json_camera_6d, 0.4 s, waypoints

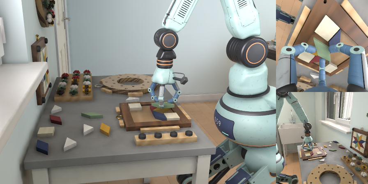R 97 48 1094, -1 95 32, -96 8 -28, 37, tips 0 -26 132, 24 13 133, -21 13 132. Base. Camera 443, 1 -95 -32
{"arm": {"position": [0.097, 0.048, 1.094], "rotation": [0.293, 0.312, -0.904, -0.956, 0.084, -0.281], "gripper": 0.037, "thumb": [0.000, -0.026, 0.132], "index": [0.024, 0.013, 0.133], "middle": [-0.021, 0.013, 0.132]}, "base": [0.000, 0.000, 0.000]}

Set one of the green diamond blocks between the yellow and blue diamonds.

{"arm": {"position": [0.103, 0.058, 1.093], "rotation": [0.293, 0.306, -0.906, -0.956, 0.087, -0.279], "gripper": 0.022, "thumb": [0.000, -0.025, 0.132], "index": [0.020, 0.011, 0.131], "middle": [-0.020, 0.014, 0.132]}, "base": [0.000, 0.000, 0.000]}
